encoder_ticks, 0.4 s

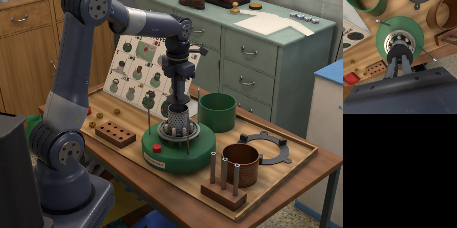R joints 27 27 83 0 70 7, 455 -201 231, 0 0 -100, -57 -82 0, 15. Torso joints 505. Base. Camera -803 -616 946, 81 28 -51, 32 -95 -2
2355,2352,2997,2049,2841,2133,15,505,0,0,2048

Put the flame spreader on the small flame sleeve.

2354,2354,3000,2048,2836,2135,0,505,0,0,2048
